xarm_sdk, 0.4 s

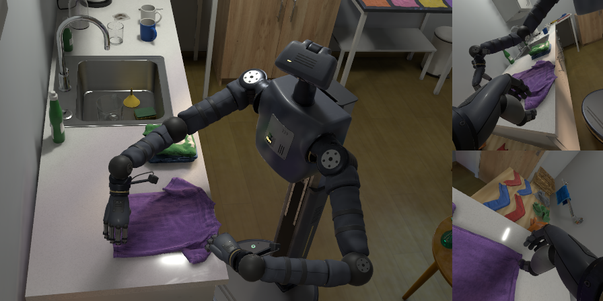R 687 -13 92, 0 0 -100, 51 86 0, 31, tips 15 24 124, 21 70 126, 4 70 126, -12 70 122, -28 72 109. L 452 206 111, -13 -34 -93, -6 94 -34, 32, tips 15 -23 124, 21 -70 125, 4 -70 125, -13 -71 122, -27 -73 110. Base. Camera 1119 978 1434, -47 -58 -66, -83 54 11
right.set_servo_cartesian([686.9, -12.9, 91.6, -179.9, 0.0, 149.3])
right.set_gripper_position(274)
right.move_thumb(15.0, 23.8, 124.4)
right.move_index(21.0, 69.7, 125.8)
right.move_middle(4.1, 69.6, 125.8)
right.move_ring(-12.4, 70.3, 122.0)
right.move_little(-27.9, 72.3, 109.2)
left.set_servo_cartesian([451.8, 206.1, 111.4, -160.0, -8.2, -179.1])
left.set_gripper_position(279)
left.move_thumb(15.1, -23.4, 123.9)
left.move_index(21.2, -70.0, 125.2)
left.move_middle(4.3, -69.9, 125.0)
left.move_ring(-12.7, -70.7, 121.7)
left.move_little(-27.4, -72.8, 109.5)
base.move(0.0, 0.0, 0.0)

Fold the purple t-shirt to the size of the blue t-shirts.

right.set_servo_cartesian([686.6, -13.0, 91.5, -179.9, -0.1, 149.3])
right.set_gripper_position(272)
right.move_thumb(15.3, 23.8, 124.7)
right.move_little(-27.8, 72.1, 109.1)
left.set_servo_cartesian([471.9, 163.9, 112.9, -167.1, -3.9, -188.5])
left.set_gripper_position(283)
left.move_thumb(15.3, -23.1, 123.9)
left.move_index(21.2, -70.7, 125.1)
left.move_ring(-12.7, -70.6, 121.7)
left.move_little(-27.3, -72.6, 109.5)
